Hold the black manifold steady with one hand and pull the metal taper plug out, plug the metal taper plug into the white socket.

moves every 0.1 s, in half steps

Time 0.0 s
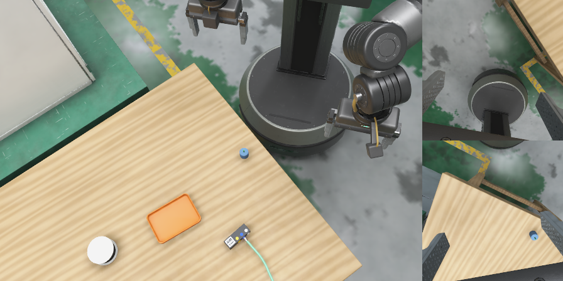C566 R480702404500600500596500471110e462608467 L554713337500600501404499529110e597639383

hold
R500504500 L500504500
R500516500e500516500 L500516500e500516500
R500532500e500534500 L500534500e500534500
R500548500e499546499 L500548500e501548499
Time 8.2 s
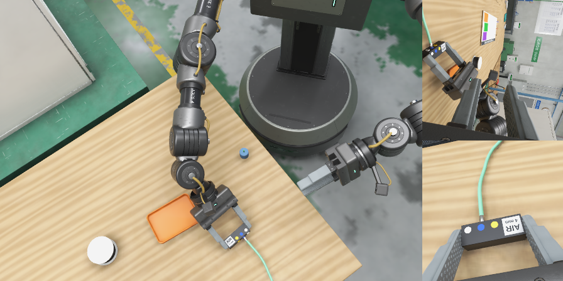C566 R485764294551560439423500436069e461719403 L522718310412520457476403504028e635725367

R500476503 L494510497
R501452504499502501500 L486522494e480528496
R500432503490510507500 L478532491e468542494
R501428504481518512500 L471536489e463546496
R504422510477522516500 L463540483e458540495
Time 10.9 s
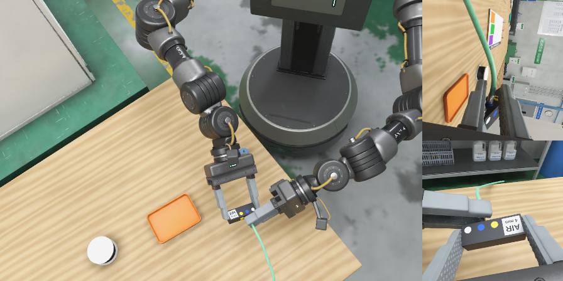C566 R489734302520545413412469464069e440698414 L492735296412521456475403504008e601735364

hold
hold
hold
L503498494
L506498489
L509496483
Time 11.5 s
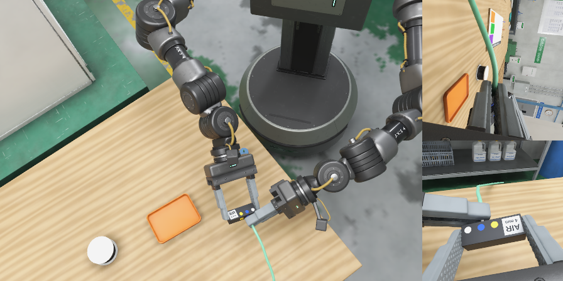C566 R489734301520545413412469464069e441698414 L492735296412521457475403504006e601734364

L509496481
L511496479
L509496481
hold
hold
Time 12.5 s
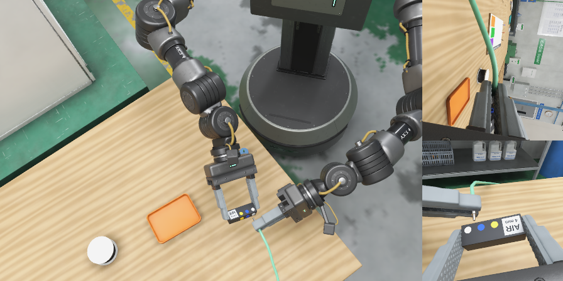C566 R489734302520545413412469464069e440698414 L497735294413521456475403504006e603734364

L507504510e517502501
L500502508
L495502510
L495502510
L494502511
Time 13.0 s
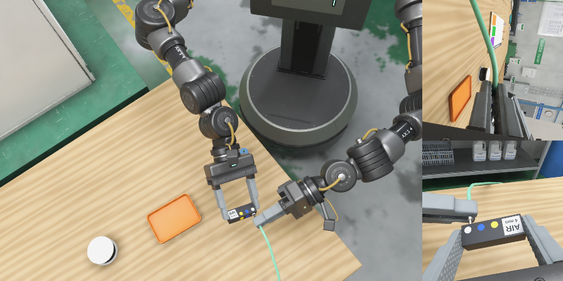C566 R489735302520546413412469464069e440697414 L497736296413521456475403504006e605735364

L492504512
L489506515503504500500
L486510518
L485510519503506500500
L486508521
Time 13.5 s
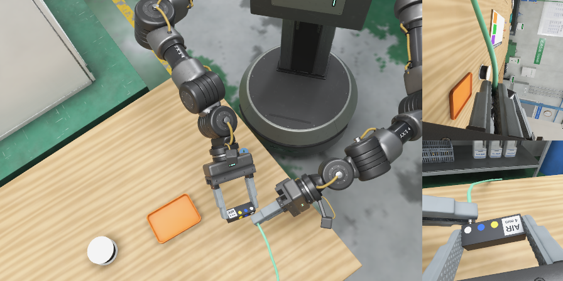C566 R488735303520547414412469463069e440697414 L495737298412521457476403503006e605737364

hold
hold
hold
L488508514508502485500
L488510514514500471500e465456497
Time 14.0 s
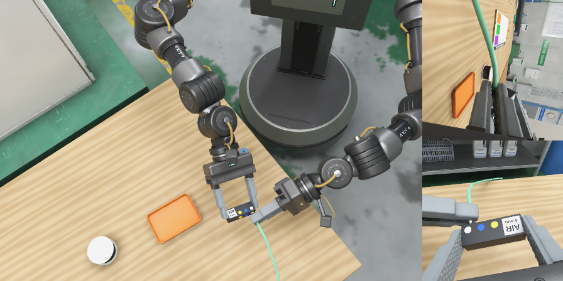C566 R488735303519547414413469463069e440697415 L495738298414527457471404500006e605735364

L489508515517500463500e446442498
L492508512517500465500e441440500
L494506511511500476500e459460502
L495506510506502489500
hold
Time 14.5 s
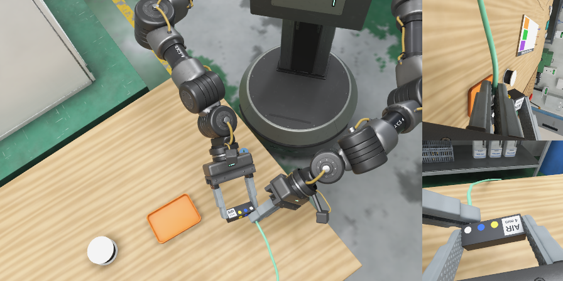C566 R488735303519547414412469463069e440697415 L495738299422546458453412491006e595725364

hold
hold
L498498504499502499500
L504494499497498497500
L506494495
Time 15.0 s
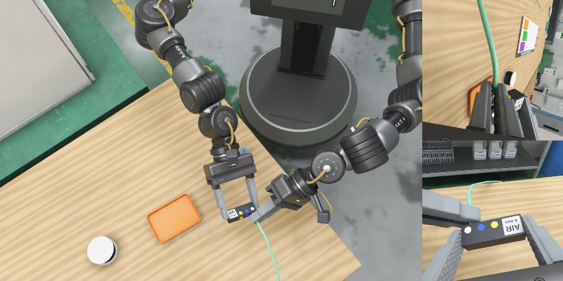C566 R489735302520546413412469463069e440697414 L496737298423547457452413491006e595724364

L506496492
hold
hold
hold
L503498497500498500522
hold
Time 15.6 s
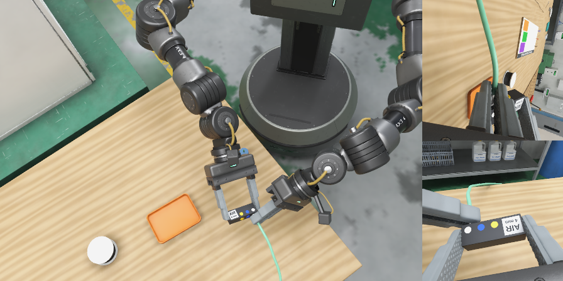C566 R489734302520545413412469464069e441698414 L496737297423547457452413491011e595723364

hold
hold
L503498503
L518490511
L536478521
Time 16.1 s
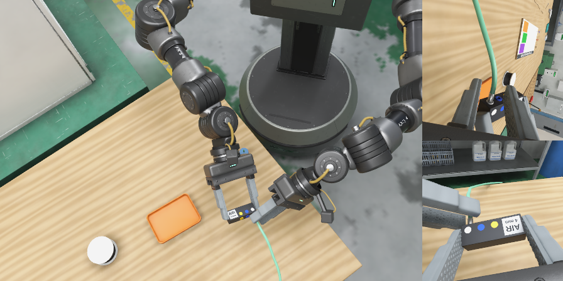C566 R489734302520545413412469464069e440698414 L498736298423547457452413491028e597723364

L555462531
R501500499 L566448537
R493506490503496497500 L572438540
R485516478509492495500 L569430540
R480530469515486489500 L566426537e561458504
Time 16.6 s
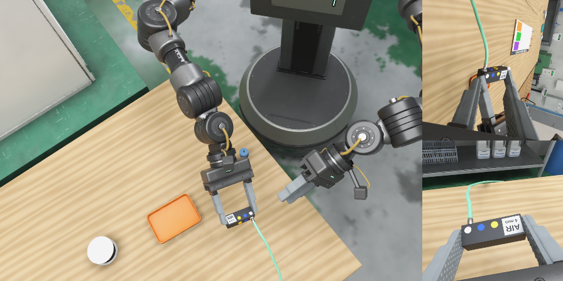C566 R487736299524548416413473459069e441699413 L515722308423547456452413491028e612721363

R483544470520482487500 L561428534500502500500e549454504
R487558477522478485500 L550438528
R491564484523476484500 L537450523
R495572491523476484500 L522472512
R499570496522478485500
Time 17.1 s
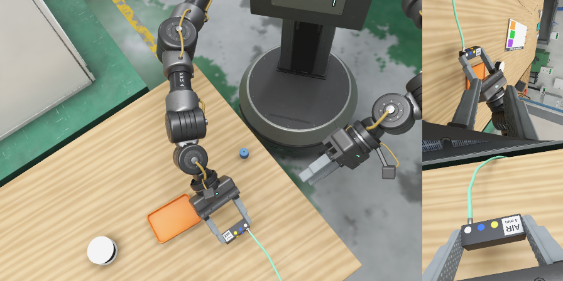C566 R485752294546559433421494440069e452708407 L524710313423546457452413492028e621713364

R501568499515486489500
R501560499
R497548500
R496534501
R499516501
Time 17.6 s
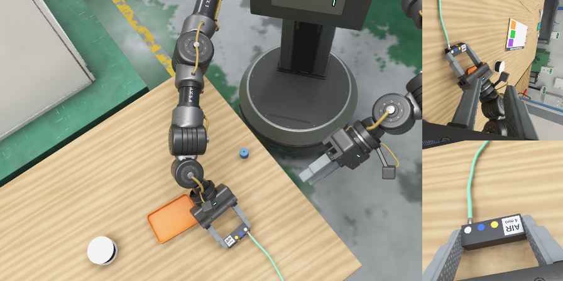C566 R484764294551560438423499436069e461718403 L524710313423547457452413492028e621713364

hold
hold
R500500500
hold
R500500500500498500515
hold
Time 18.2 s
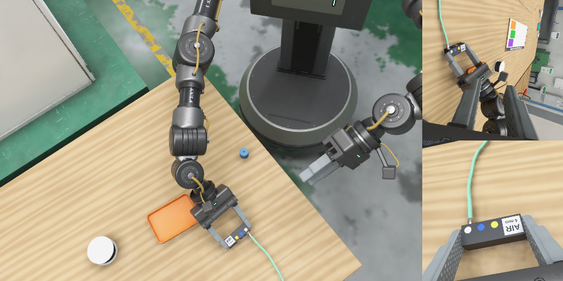C566 R485764294551560438423500436069e461719403 L524710313423547457452413492028e621713364

hold
hold
hold
hold
R496492504500502500509
R484474518
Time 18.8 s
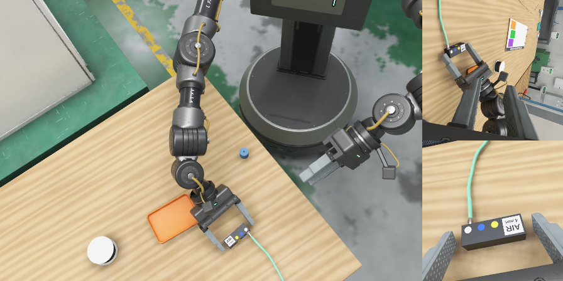C566 R485764294551560438423499436093e460719403 L524710313423547457452413491028e621713364

R473446530500500500507
R473416533
R482404525
R494408514
R500432506
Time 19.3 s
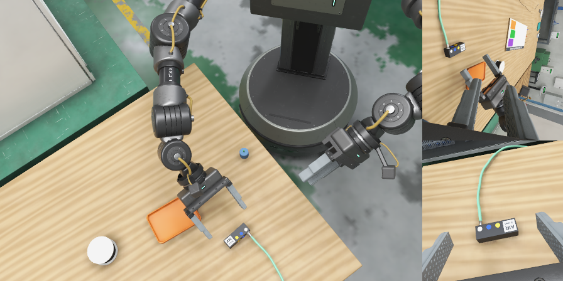C566 R479746300551560438423499436100e448705409 L524710313423547457452413492028e621713364

R501462501
hold
hold
hold
hold
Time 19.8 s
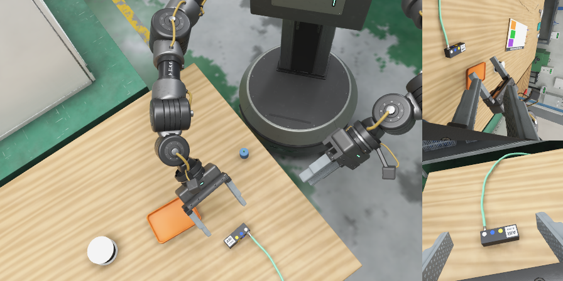C566 R480741300551560438423499436100e449702409 L524710313423547457452413491028e621713364

hold
hold
hold
hold
hold
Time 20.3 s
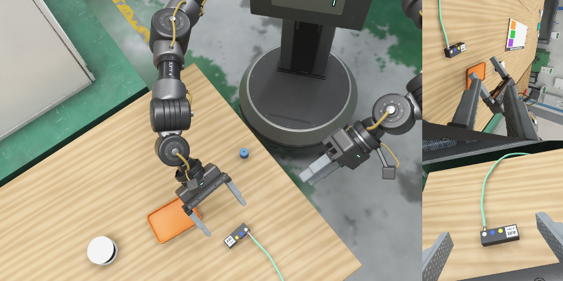C566 R480741300551560438423499436100e449702409 L524710313423547457452413492028e621713364

done
